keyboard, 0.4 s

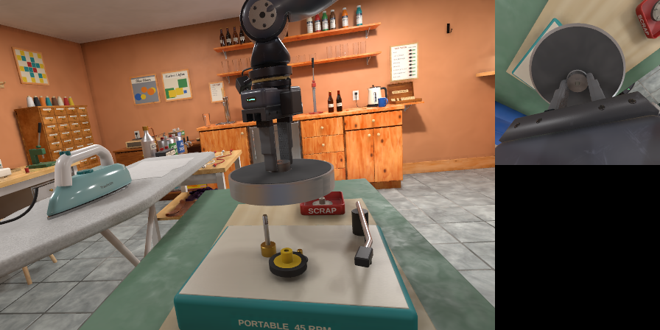R 43 98 493, 0 100 1, 64 0 77, 37. Base. Camera 303, -2 20 98, 99 12 0

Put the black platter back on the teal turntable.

> a32 f16 s65 q7 x36
